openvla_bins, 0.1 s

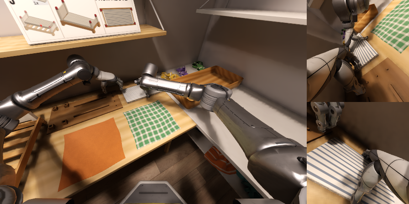R -77 -79 768, 2 73 69, -44 -61 66, 104, tips 6 -33 119, 25 136 118, 6 136 118, -11 136 115. L -261 -78 665, -9 58 81, -87 35 -34, 79, tips 11 -3 134, 25 -99 135, 7 -98 135, -11 -99 131. Base. Head 0 45. Camera 1277, 0 -70 -71

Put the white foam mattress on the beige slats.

128 128 128 128 128 128 255 128 130 129 128 126 130 128 126 129 128 127 128 128 128 128 128 128 128 194 128 128 128 128 128 128 128 128 128 128 128 128 128 128 128 128 128
